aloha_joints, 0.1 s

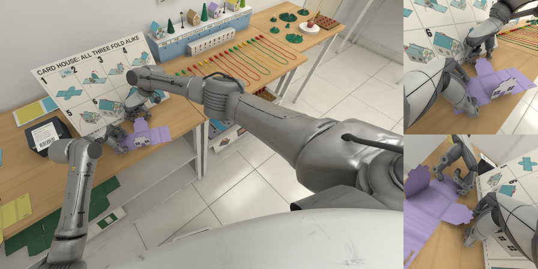R joints 66 6 -62 42 92 -56 -56, 704 92 803, 0 -2 -100, 2 100 -2, 17, tips 16 28 122, 18 74 123, 7 47 80, -11 44 71. L joints 9 14 -12 106 32 -66 28, 598 158 807, -3 -54 -84, -100 3 1, 29, tips 15 -19 122, 16 -82 123, 7 -47 81, -11 -43 72. Torso joints 775. Base. Head -17 56. Camera 119 -21 1462, 53 -16 -83, -29 -96 0
[0.156, 0.236, -0.201, 1.846, 0.556, -1.152, 0.481, 0.28, 0.015, -0.019, 0.122, 0.016, -0.082, 0.123, 0.007, -0.047, 0.081, -0.011, -0.043, 0.072, 1.156, 0.105, -1.084, 0.725, 1.609, -0.970, -0.970, 0.16, 0.016, 0.028, 0.122, 0.018, 0.074, 0.123, 0.007, 0.047, 0.080, -0.011, 0.044, 0.071, 0.775, 0.000, 0.000, 0.000, -0.299, 0.978]

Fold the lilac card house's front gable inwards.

[0.155, 0.232, -0.204, 1.816, 0.557, -1.139, 0.472, 0.31, 0.015, -0.020, 0.123, 0.013, -0.087, 0.125, 0.007, -0.047, 0.080, -0.011, -0.043, 0.072, 1.143, 0.121, -1.092, 0.758, 1.601, -0.969, -0.951, 0.16, 0.016, 0.028, 0.122, 0.018, 0.073, 0.124, 0.007, 0.046, 0.080, -0.011, 0.044, 0.071, 0.774, 0.000, 0.000, 0.000, -0.298, 0.978]
